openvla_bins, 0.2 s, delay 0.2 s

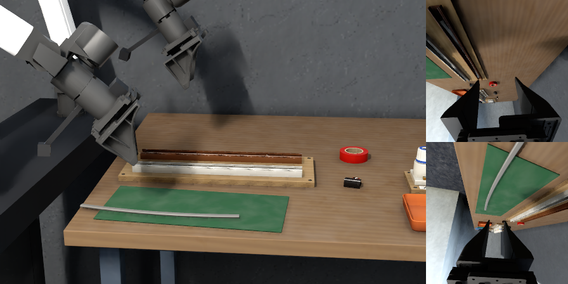R -147 25 1270, 73 61 31, -9 -36 93, 30. L -60 -141 1610, 57 80 21, 10 -32 94, 75. Camera 1334, -1 -95 -31

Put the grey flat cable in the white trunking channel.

140 142 130 125 140 150 102 128 128 128 128 128 128 255
